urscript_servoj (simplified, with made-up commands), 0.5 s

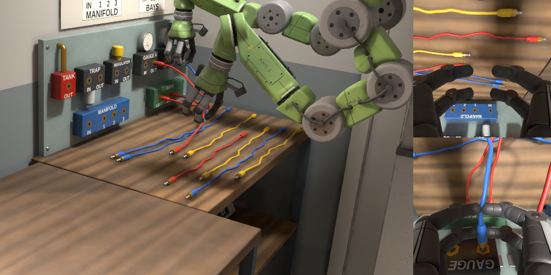R joints -4 55 35 17 51 -136 -34, 688 -159 179, 0 0 -100, 3 100 0, 0, tips 19 -8 130, 18 7 130, -18 11 128, -18 -12 129. L joints 1 -44 83 92 59 -146 -32, 432 201 138, 31 0 -95, 0 100 0, 23, tips 19 19 131, 18 -19 131, -18 -20 131, -18 20 131. Torso joints 701. Base. Camera -218 1524 589, 40 -86 -32, -89 -45 9
right: servoj([-0.0651, 0.9533, 0.6185, 0.2968, 0.8910, -2.3785, -0.5851])
right: rq_move(255)
right: set_thumb([0.019, -0.008, 0.130])
right: set_index([0.018, 0.007, 0.130])
right: set_middle([-0.018, 0.011, 0.128])
right: set_ring([-0.018, -0.012, 0.129])
left: servoj([0.0143, -0.7728, 1.4418, 1.6050, 1.0320, -2.5530, -0.5576])
left: rq_move(209)
left: set_thumb([0.019, 0.019, 0.131])
left: set_index([0.018, -0.019, 0.131])
left: set_middle([-0.018, -0.020, 0.131])
left: set_ring([-0.018, 0.020, 0.131])
set_torso([0.701])
set_base([0.000, 0.000, 0.0000])

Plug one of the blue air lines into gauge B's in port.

right: servoj([-0.0627, 1.1678, 0.3426, 0.2864, 0.8097, -2.2567, -0.6692])
right: set_thumb([0.018, 0.010, 0.115])
right: set_index([0.018, -0.021, 0.105])
right: set_middle([-0.018, -0.015, 0.109])
right: set_ring([-0.018, 0.016, 0.108])
left: servoj([0.0135, -0.7569, 1.4391, 1.5873, 1.0302, -2.5513, -0.5585])
left: set_thumb([0.018, 0.020, 0.131])
left: set_index([0.018, -0.020, 0.131])
set_base([0.000, 0.000, -0.0002])
